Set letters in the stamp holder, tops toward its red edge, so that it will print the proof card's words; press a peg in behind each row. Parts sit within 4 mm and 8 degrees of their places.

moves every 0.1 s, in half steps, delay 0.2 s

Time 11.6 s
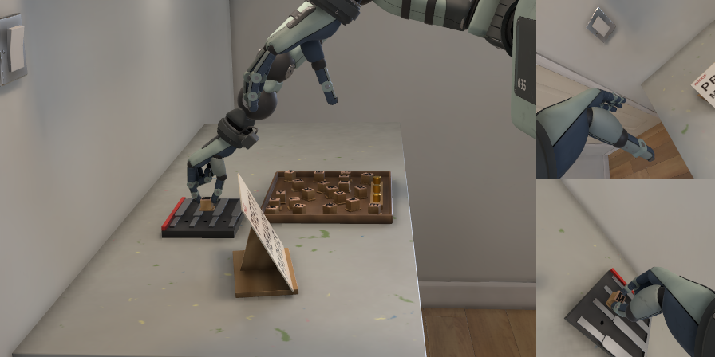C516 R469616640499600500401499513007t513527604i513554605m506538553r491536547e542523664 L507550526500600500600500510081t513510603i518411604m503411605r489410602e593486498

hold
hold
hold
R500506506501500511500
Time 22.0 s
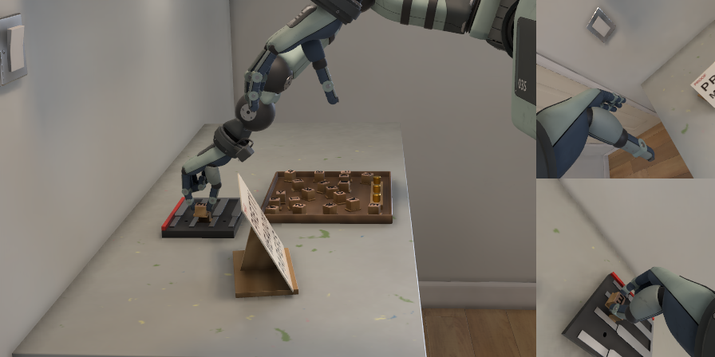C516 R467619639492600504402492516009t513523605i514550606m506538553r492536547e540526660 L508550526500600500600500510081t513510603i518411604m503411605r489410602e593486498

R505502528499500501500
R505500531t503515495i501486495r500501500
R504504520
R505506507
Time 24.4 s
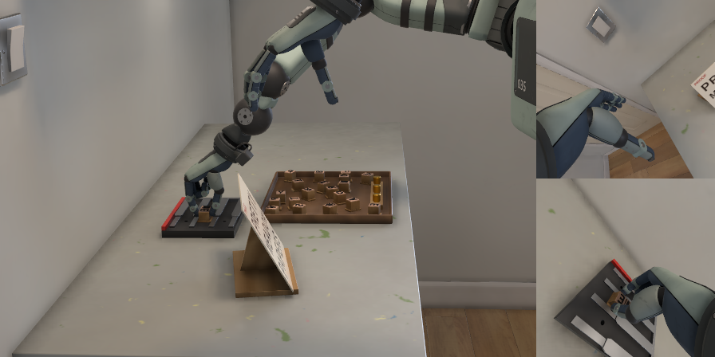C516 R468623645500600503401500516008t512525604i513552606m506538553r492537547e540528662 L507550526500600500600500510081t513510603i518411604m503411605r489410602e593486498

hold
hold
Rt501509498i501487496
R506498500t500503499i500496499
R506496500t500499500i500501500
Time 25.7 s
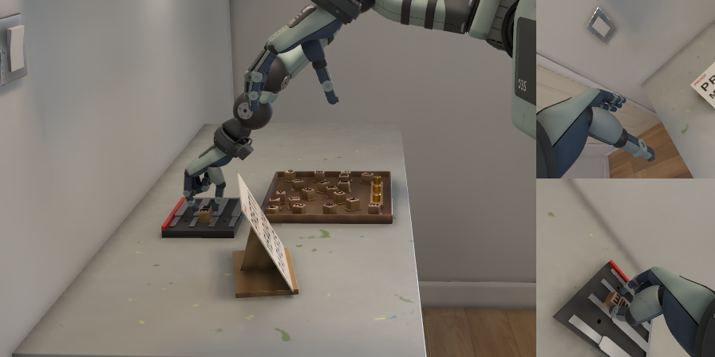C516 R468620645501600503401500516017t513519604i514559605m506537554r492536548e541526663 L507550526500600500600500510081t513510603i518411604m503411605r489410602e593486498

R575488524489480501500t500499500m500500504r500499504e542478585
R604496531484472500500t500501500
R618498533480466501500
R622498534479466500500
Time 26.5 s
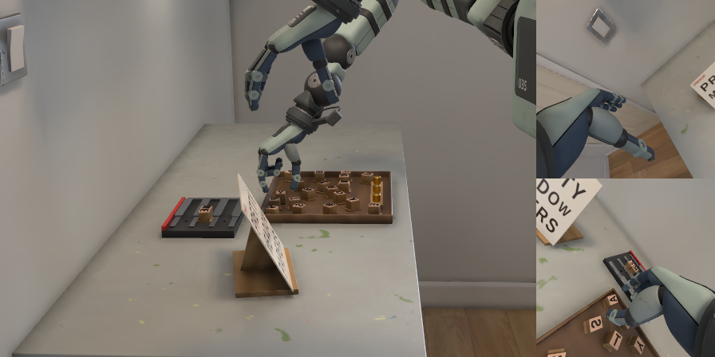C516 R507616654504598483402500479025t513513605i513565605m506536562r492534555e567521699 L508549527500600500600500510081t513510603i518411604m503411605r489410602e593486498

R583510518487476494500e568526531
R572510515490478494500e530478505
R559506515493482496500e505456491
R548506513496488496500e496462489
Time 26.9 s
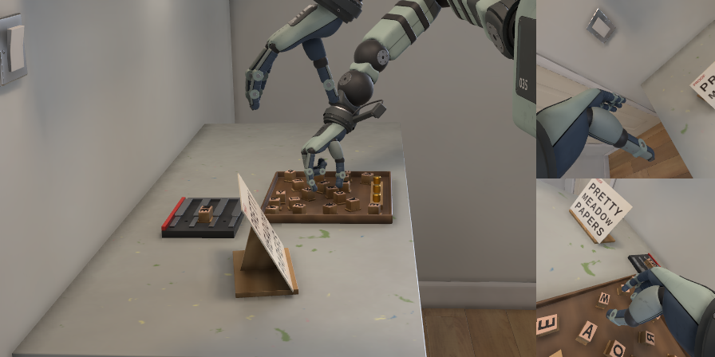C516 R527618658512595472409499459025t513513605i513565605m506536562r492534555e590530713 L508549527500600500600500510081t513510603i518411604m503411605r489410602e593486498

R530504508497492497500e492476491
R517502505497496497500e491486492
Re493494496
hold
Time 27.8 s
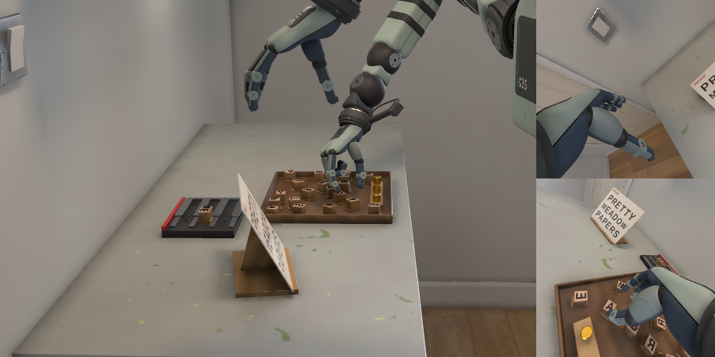C516 R536619661517594470413500452025t513513605i513565605m506536562r492534555e590521711 L507550527500600500600500510081t513510603i518411604m503411605r489410602e593486498

R511520496t500505500e486508498
R504522498t500505500i500495500e484516500
R503522500t500504500i500495500
R503520500t500504500i500495500
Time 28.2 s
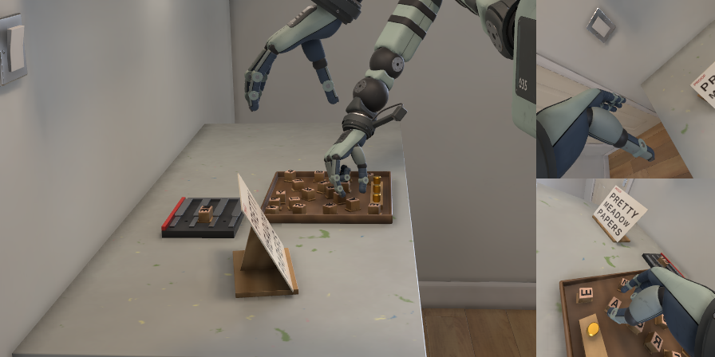C516 R538622661517594470413500452018t513518605i513561605m506536562r492534555e587523711 L508549527500600500600500510081t513510603i518411604m503411605r489410602e593486498

R503510500t500505500i500495500
Rt500505500i500495500
Rt500505500i500495500
Ri500498500
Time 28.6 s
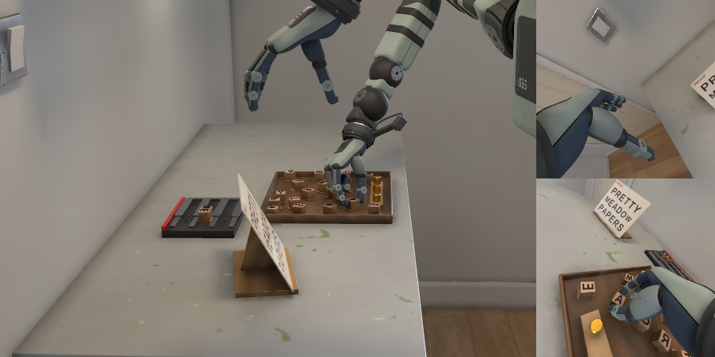C516 R538626661517594470413500452011t513523605i513555605m506536562r492534555e587525711 L507550527500600500600500510081t513510603i518411604m503411605r489410602e593486498

Rt500505498i500495498
Rt500511496i501489496m500500498r500500498
Rt501514495i502485495m500500497
Rr500500497
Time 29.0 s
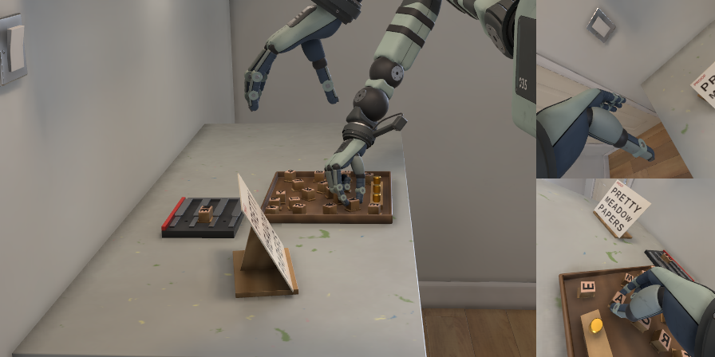C516 R538626661517594470412500452008t513525605i513553605m506536562r492534555e587525711 L507550527500600500600500510081t513510603i518411604m503411605r489410602e593486498

Rm500500497
Rm500500497r500500498
R501496499r500500498
R501480499m500500497r500500498
R501464499e491456484
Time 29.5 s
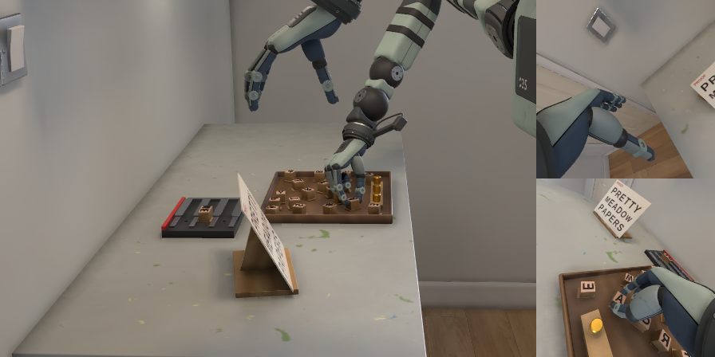C516 R538626661517594470412500452007t513525604i513553605m506537558r492534552e587525711 L507550527500600500600500510081t513510603i518411604m503411605r489410602e593486498

R498450496m500500497r500500498e483438471
R488448492500504500500e478436464
R456464483500512500500e470468473
R426486475500520500500m500501499r500501499
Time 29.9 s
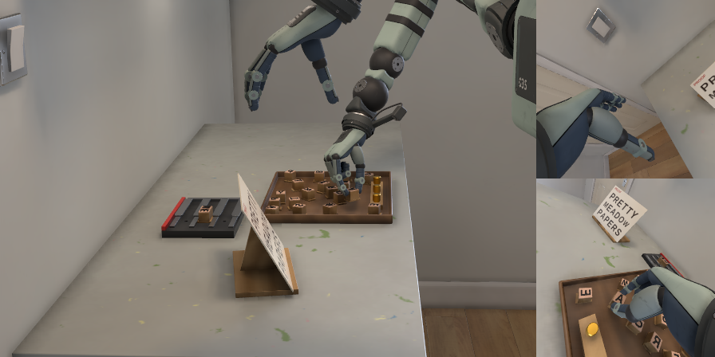C516 R537618660516594470412500452007t513525604i513553605m506537554r492534549e584514706 L508550527500600500600500510081t513510603i518411604m503411605r489410602e593486498

R397496468499528501500
R382498465500532503500
R377498461501532501500
R377498458501534501500r500501499
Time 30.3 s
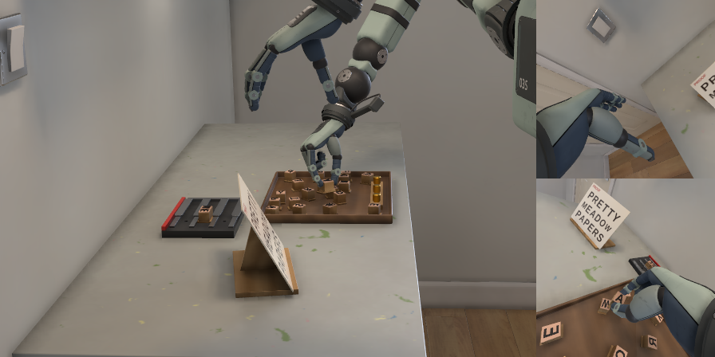C516 R522615656512594468407500464007t513525604i513553605m506537553r492534548e577515703 L508550527500600500600500510081t513510603i518411604m503411605r489410602e593486498

R377498455500534503500
R377500455500534503500
R380502458500532503500
R389502463501530501500
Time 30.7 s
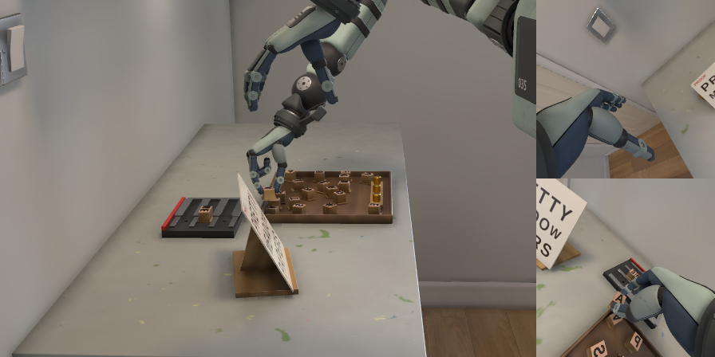C516 R491615647502594466400499491007t513525604i513553605m506537553r492535547e555519686 L507550527500600500600500510081t513510603i518411604m503411605r489410602e593486498

R419500474501524501500
R451500483500516503500
R477498493
R492498501501504501500
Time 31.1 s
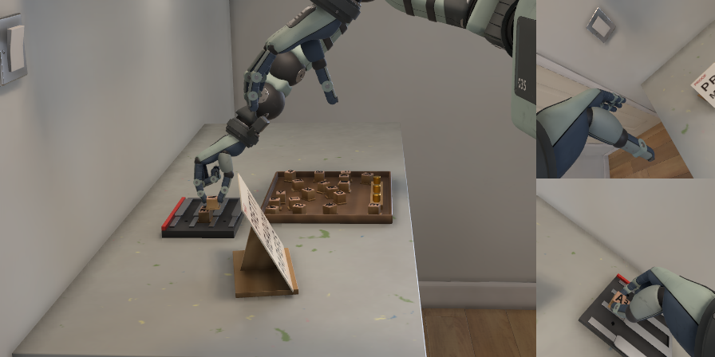C516 R471616640496594467400499509007t513525604i513553605m506538553r492536547e546523674 L507550526500600500600500510081t513510603i518411604m503411605r489410602e593486498

R499498501
hold
hold
R503506503501502508500
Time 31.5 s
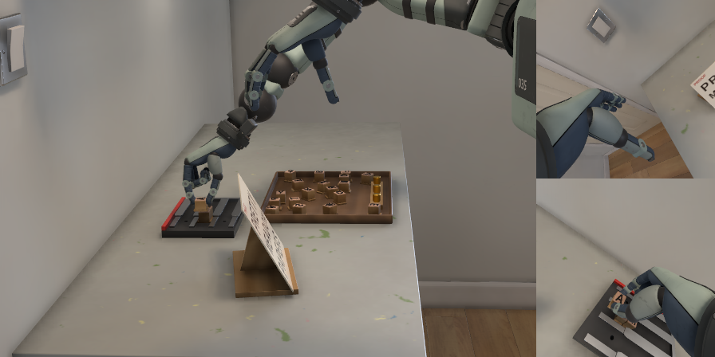C516 R467616639494594467401498513007t513525604i513553605m506537553r492536547e545524672 L508549527500600500600500510081t513510603i518411604m503411605r489410602e593486498

R503514505502502515500
R503520505503502518500
R504520504501500517500
R505514510501500511500
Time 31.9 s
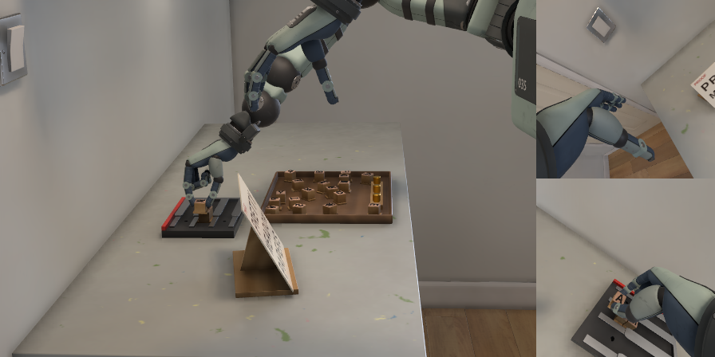C516 R467618640487594468401491514007t513525604i513553605m506538553r492536547e545526673 L508550526500600500600500510081t513510603i518411604m503411605r489410602e593486498

R505506518
R504502525
R506500529
R504502520
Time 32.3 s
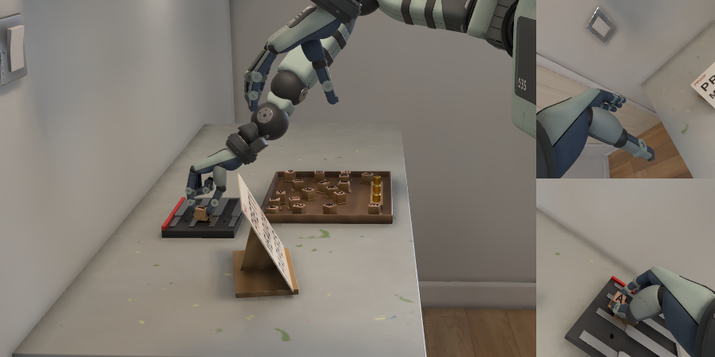C516 R467621643480593469402484514007t513525604i513553605m506538553r492536547e545529675 L507550526500600500600500510081t513510603i518411604m503411605r489410602e593486498

R503504505
R506504500
R510502498
R510500498500500494500
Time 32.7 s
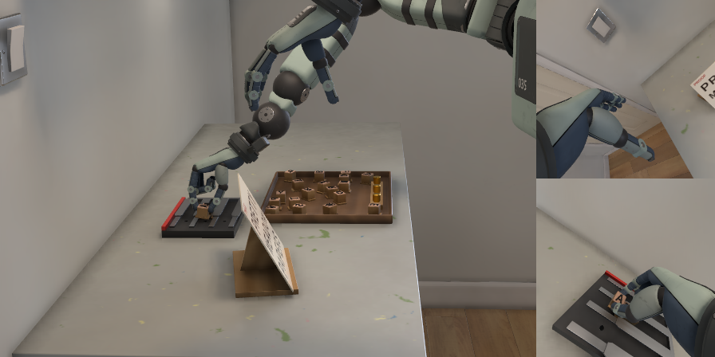C516 R468622646480593469402484514007t513525604i513553605m506538553r492536547e546529676 L508550527500600500600500510081t513510603i518411604m503411605r489410602e593486498

R504500498498500487500
R499500499497500482500
R497502500499500480500
R497502500498500487500
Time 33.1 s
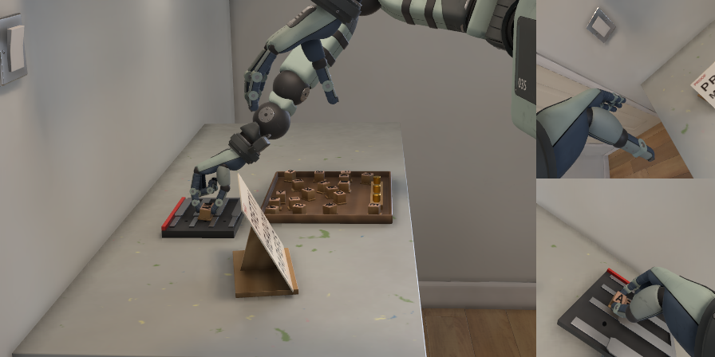C516 R469622646484593468402488515007t513526604i513553605m506538553r492536547e546529676 L507550527500600500600500510081t513510603i518411604m503411605r489410602e593486498

R499500499
hold
hold
hold
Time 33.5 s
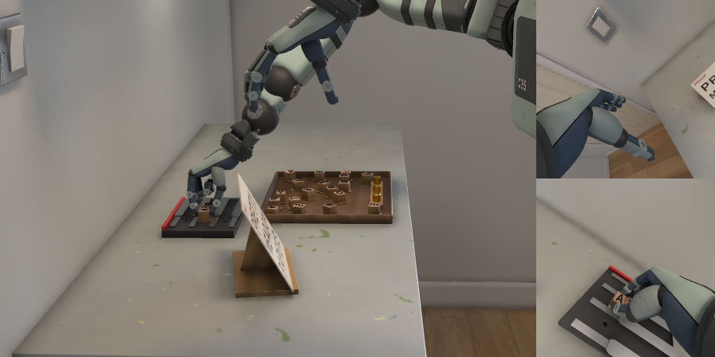C516 R468623646493594467401498515007t513526604i513553605m506538553r492536547e545529674 L507550526500600500600500510081t513510603i518411604m503411605r489410602e593486498

R500500500t500506499i501493498
R500502500t499500500i500499500
R503500500t500499500i500501500
R503498500
Ri500501500
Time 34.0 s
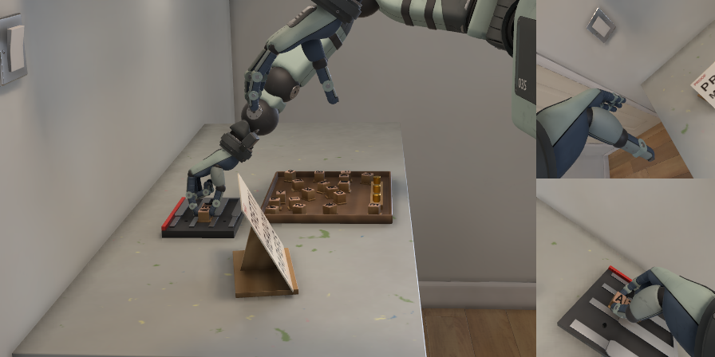C516 R468623646493594467401498515009t512524604i513553605m506538553r492536547e544529674 L508550526500600500600500510081t513510603i518411604m503411605r489410602e593486498

R503494500t500499500i500501500
R503484500t500495500i500506500
R503476500t500490500i500510500m500499504r500499504
R504468501501502499500m500500505r500498505
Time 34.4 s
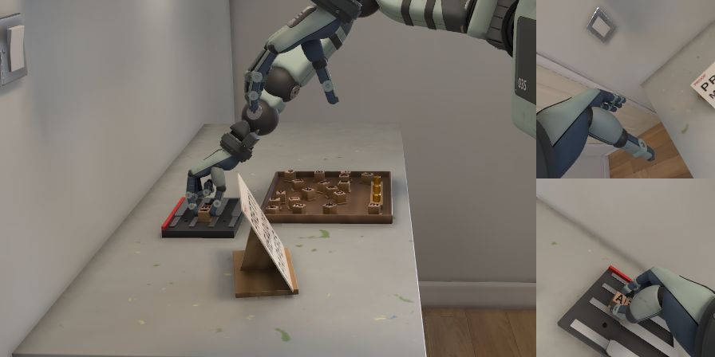C516 R468623646493594467401498515010t512523604i513555606m506538553r492536547e545529674 L507550527500600500600500510081t513510603i518411604m503411605r489410602e593486498

R507466504501506499500m499500505r500499506e509480508
R516474512503518500500m499500505r500499505
R530490521503534500500m500500504r500500503
R544496531505552497500m500500504
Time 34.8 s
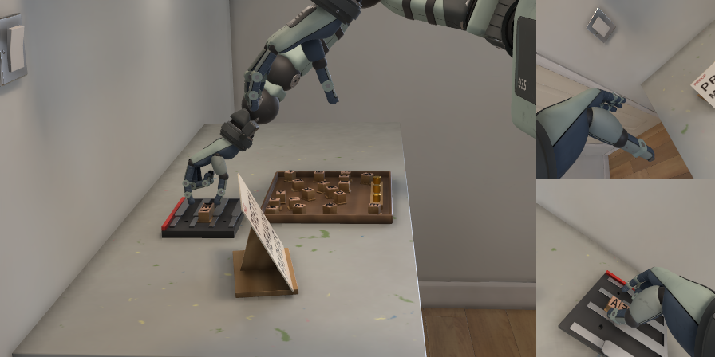C516 R468617646493594467401498517024t512514604i513564606m506537557r492534552e546525675 L507550526500600500600500510081t513510603i518411604m503411605r489410602e593486498

R558498540507568495500m500500502r500500501
R570500548508580494500
R574500555508588491500
R573498557508592491500
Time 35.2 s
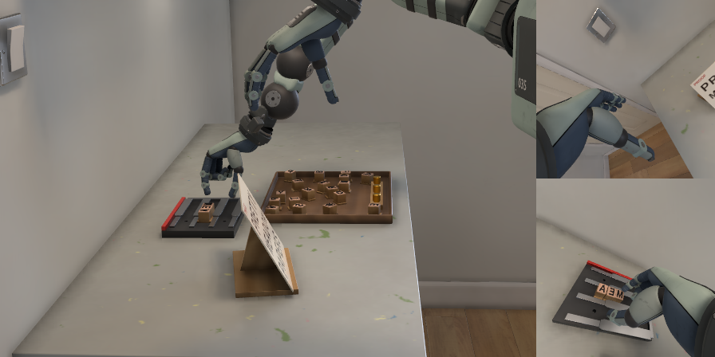C516 R477616653484595475414499551025t512513604i513565606m505537562r492534555e548519676 L508550527500600500600500510081t513510603i518411604m503411605r489410602e593486498

R574500558506594490500
R576500559505596488500
R576500559503596487500e484504454
R577500558501594487500e488492450
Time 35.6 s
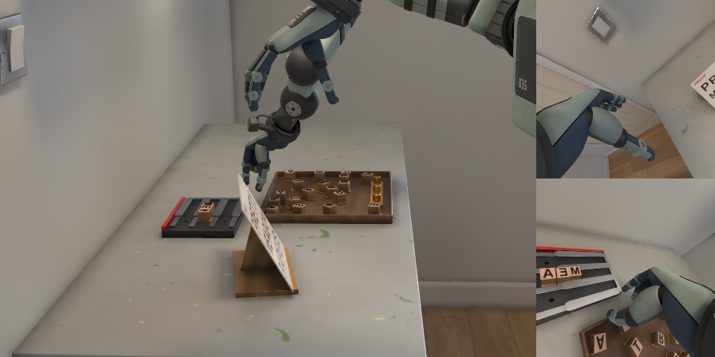C516 R492616665479597492463500593025t512513604i513565606m505537562r492534556e545519668 L507550526500600500600500510081t513510603i518411604m503411605r489410602e593486498

R574498558499594489500e492494464
R573498559496596489500e495504493
R572500561495594490500e500512516
R573500562492594491500e503514530
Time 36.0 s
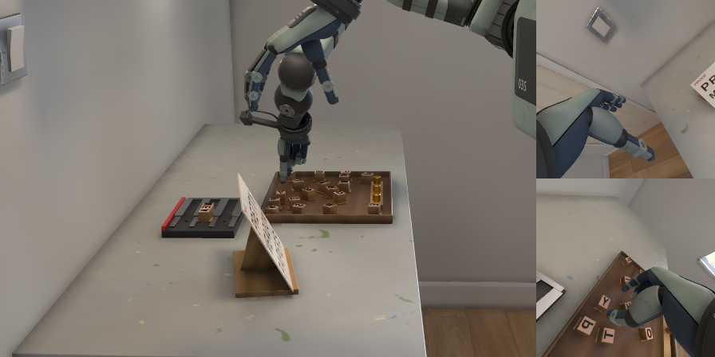C516 R509616678486599505532500595025t512513604i513565606m505537562r492534556e543518661 L507550526500600500600500510081t513510603i518411604m503411605r489410602e593486498

R573500562491592492500e510516546
R570502560491590495500e518518561
R570506557490586496500e522518565
R560508547491574498500e527520564
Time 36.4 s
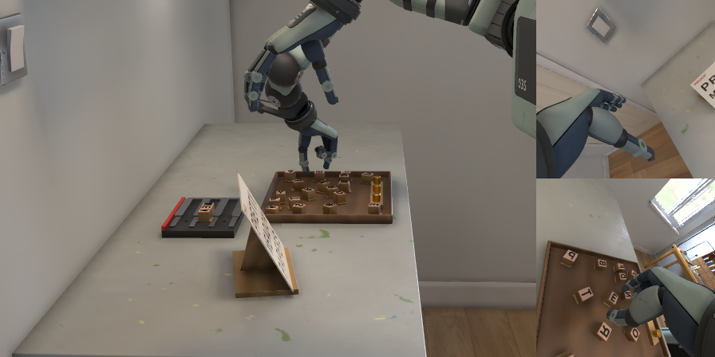C516 R524616691496600507586500552025t512513604i513565606m505537562r492534556e545519668 L507550526500600500600500510081t513510603i518411604m503411605r489410602e593486498

R546510538493558499500
R531510525496538499500
R519506514499520499500
R510502504500510500500
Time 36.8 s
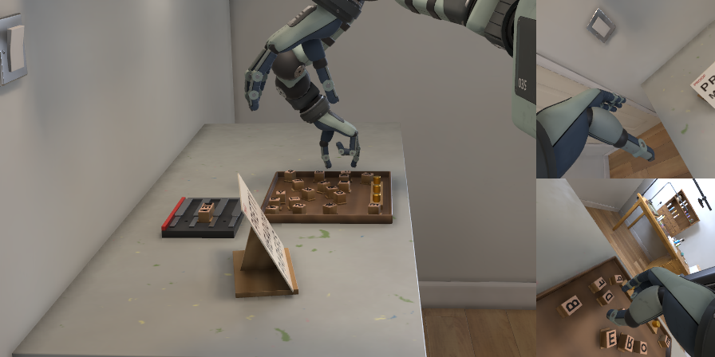C516 R538619702500600501600500495025t512513604i513565606m505537562r492534556e552524684 L508549527500600500600500510081t513510603i518411604m503411605r489410602e593486498

R507500501
R504498498500502500500
R503498500
hold
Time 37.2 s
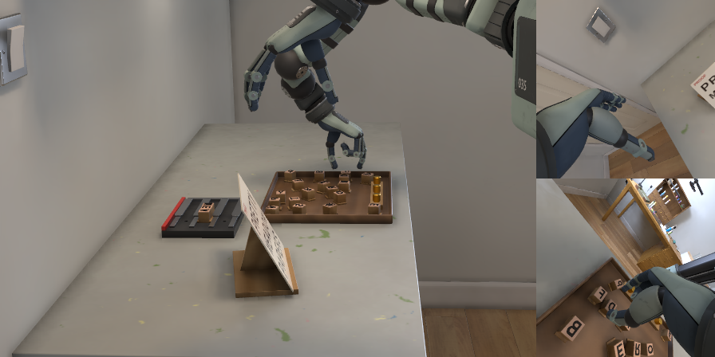C516 R540619704500600500599500488025t512513604i513565606m505537562r492534556e553525686 L507550527500600500600500510081t513510603i518411604m503411605r489410602e593486498

hold
hold
R497502495t500503500i500496500
R491508492t500505500i500494500
R493516493i500494500
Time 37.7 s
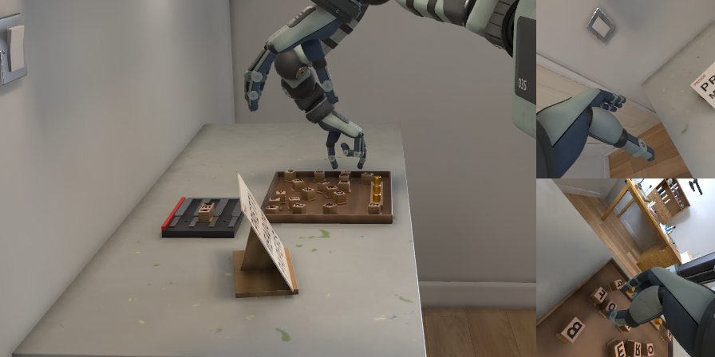C516 R540619704501600500599499487025t512513604i513565606m505537562r492534556e553525686 L507550527500600500600500510081t513510603i518411604m503411605r489410602e593486498

R498522496t500504500i500494500
R501522499t500504500i500494500
R503518500t500504500i500494500
R503510500t500504500i500493500
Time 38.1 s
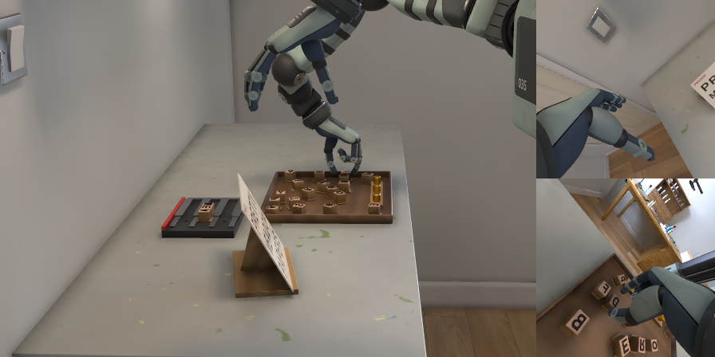C516 R538623703501600500599499487017t512518604i513559606m505537562r492534556e551528684 L507550527500600500600500510081t513510603i518411604m503411605r489410602e593486498

Rt500504500i500493500
Rt500504500i501493500
Rt500503499i501495498
Rt501508498i502491496m500500499r500500498
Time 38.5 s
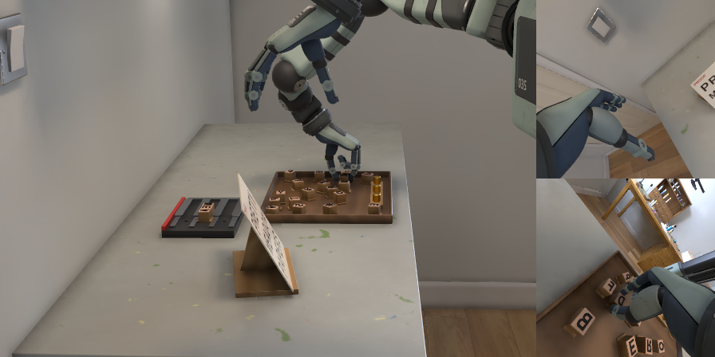C516 R538626703501600500599499488010t513522604i513552606m505537562r492534556e550530684 L508550527500600500600500510081t513510603i518411604m503411605r489410602e593486498

Rt501514496i502487494m500500497
Rt501516496i502487495r500500497
Rm500500497
Rt502515496m500500497r500500498
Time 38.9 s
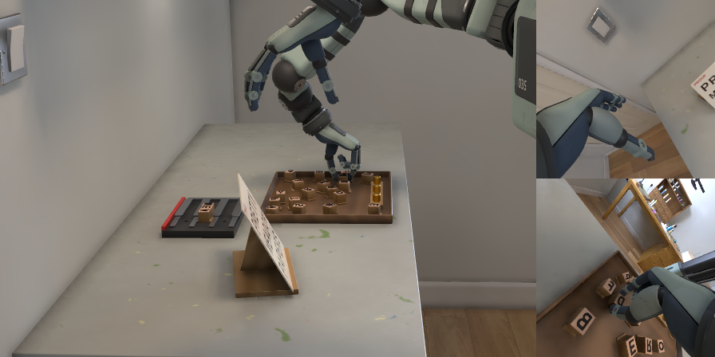C516 R538625703501600500599499488009t513522604i513550605m505537561r492534554e550530684 L507550527500600500600500510081t513510603i518411604m503411605r489410602e593486498

Rr500500498
R504496498i502487495m500500497r500500498
R504482498
R501464499m500500498r500500498
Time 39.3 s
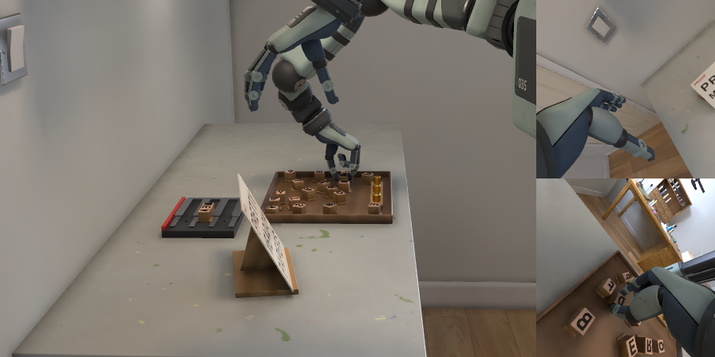C516 R538625703501600500599499488009t513522604i513550605m505537558r492534552e550530684 L507550527500600500600500510081t513510603i518411604m503411605r489410602e593486498

R500452497500498500500m500500498r500500498
R498452493500494500500
R489466485500482500500m500500498r500501498
R476486473500466500500
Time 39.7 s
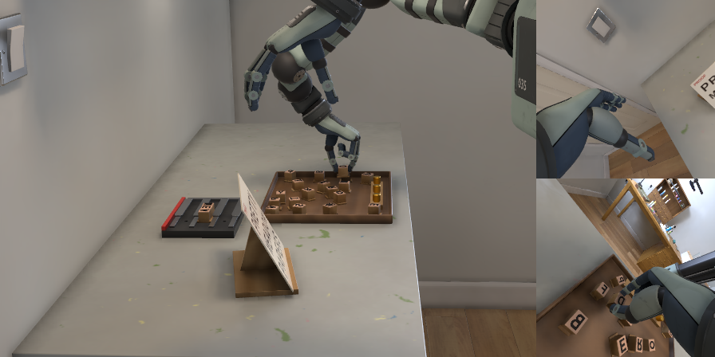C516 R538619703500600500599500488009t513523604i513550605m505537555r492534549e551525684 L507550527500600500600500510081t513510603i518411604m503411605r489410602e593486498

R459496461501448501500
R449500449501432501500
R441498440500418500500m500501499r500501499
R435498435500412500500
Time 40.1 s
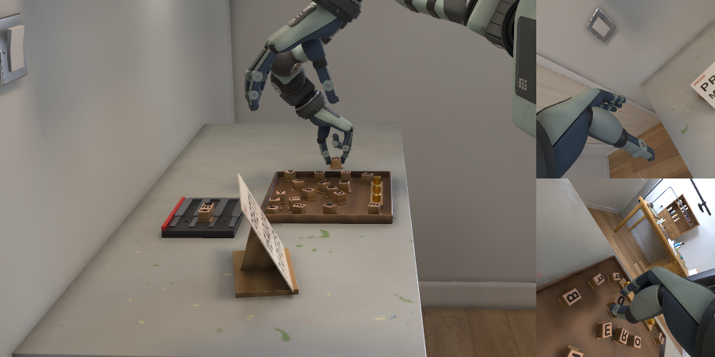C516 R532615698500600500599500512009t513523604i513550605m505537553r492535547e548521677 L508549527500600500600500510081t513510603i518411604m503411605r489410602e593486498

R432498432501408501500
R431498433501408501500
R431498436500408503500
R431500436499408501500
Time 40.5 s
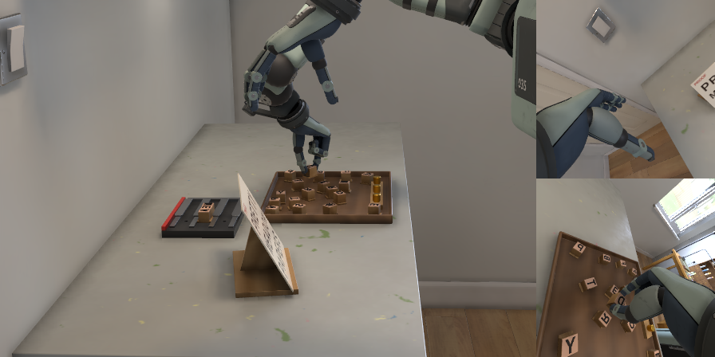C516 R517615684500600501572499570009t513523604i513550605m505538552r492536547e542518658 L507550526500600500600500510081t513510603i518411604m503411605r489410602e593486498

R432500435499408501500
R431498433500408503500
R429498435500408503500
R431498436499408501500
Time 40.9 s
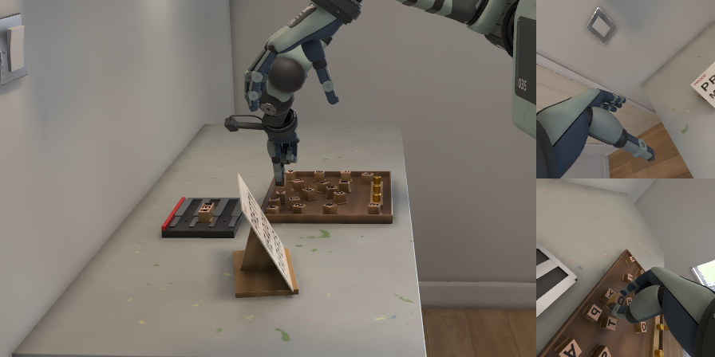C516 R502615670500600500510500599009t513523604i513550605m505538552r492536547e542515644 L508550526500600500600500510081t513510603i518411604m503411605r489410602e593486498

R431500436499408501500
R430500438497408503500
R431500439496410502500
R434500442497414500500
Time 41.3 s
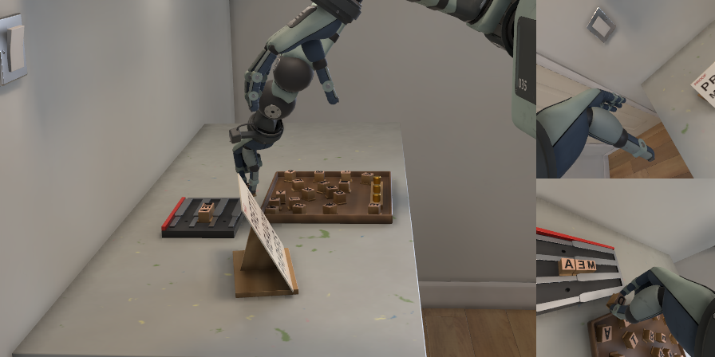C516 R486615656499600500444500583009t513523604i513550605m505538552r492536547e543512638 L508550526500600500600500510081t513510603i518411604m503411605r489410602e593486498

R443504452499426501500
R454504462497442503500
R472504475499462501500
R487502488499478501500
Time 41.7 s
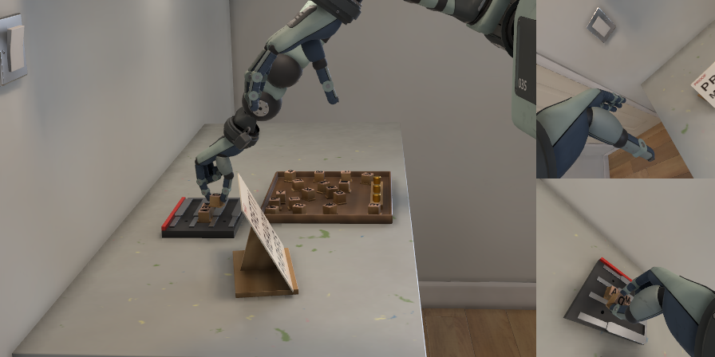C516 R470616642500600499404500529009t513523604i513550605m505538552r492536547e542515640 L507550526500600500600500510081t513510603i518411604m503411605r489410602e593486498

R494502495497490500500
R499500499499496499500
R500500500500498500500
hold
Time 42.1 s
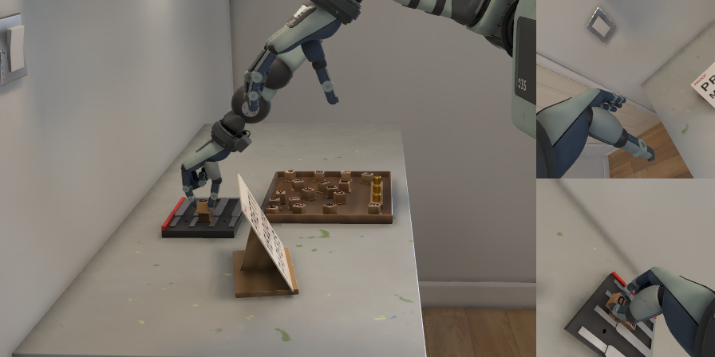C516 R467617639500600498401500515009t513523604i513550605m505538552r492536547e541517641 L507550526500600500600500510081t513510603i518411604m503411605r489410602e593486498

hold
hold
R501502501502500504500
R501506501504500511500
R503514503504500517500
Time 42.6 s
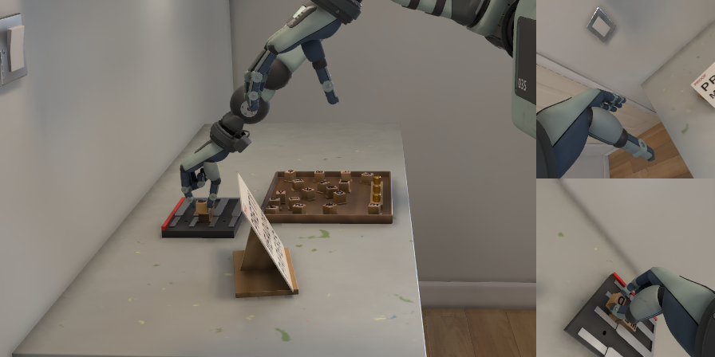C516 R467617639500600498401500514009t513523604i513550605m505538552r492536547e541517641 L507550526500600500600500510081t513510603i518411604m503411605r489410602e593486498

R504518504502500515500
R505514510502500510500
R504508517
R504504525
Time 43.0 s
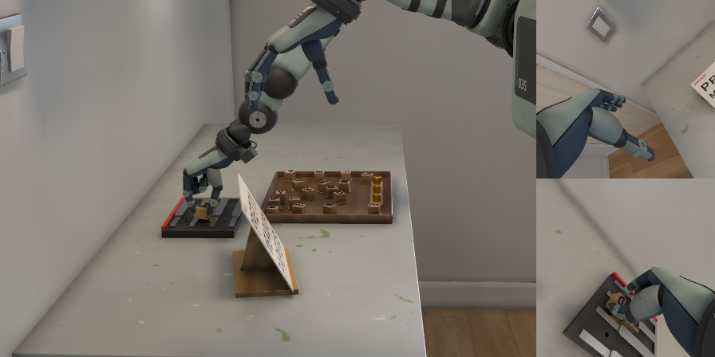C516 R466620639490600501401490513009t513523604i513550605m505538552r492536547e540519640 L508550526500600500600500510081t513510603i518411604m503411605r489410602e593486498

R505502528
R504502520
R503504508
R507504501
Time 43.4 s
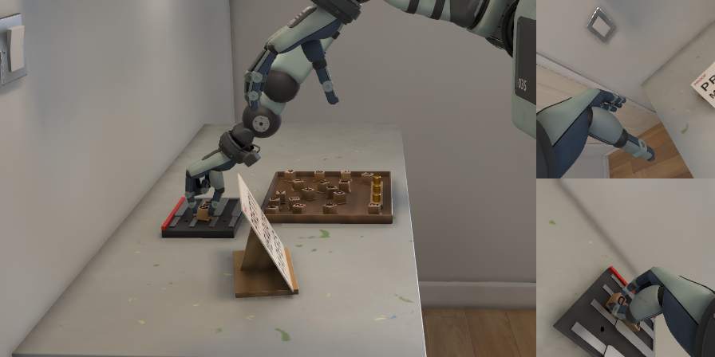C516 R467621644488599501402488513009t513523604i513550605m505538552r492536547e540520643 L507550526500600500600500510081t513510603i518411604m503411605r489410602e593486498

R508502499
R507500498498500496500
R504500498498500487500
R500502500497500482500
